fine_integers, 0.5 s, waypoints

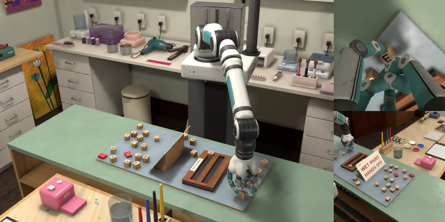R 704 315 37, 0 0 -100, -41 -91 0, 18, tips 0 -25 148, -14 4 119, 7 11 148, -7 11 148, 20 7 92. Base. Camera 1795 496 927, -82 -34 -46, -37 93 -4
70423,31502,3704,-30709,6615,-66,1804,0,-2527,14764,-1358,425,11869,721,1088,14792,-685,1074,14793,1978,697,9173,0,0,0

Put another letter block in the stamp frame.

57379,17499,7803,-30283,2089,-92,318,0,-1928,14558,-1671,533,11477,497,682,14592,-405,604,14547,1965,655,9300,-3,16,-1
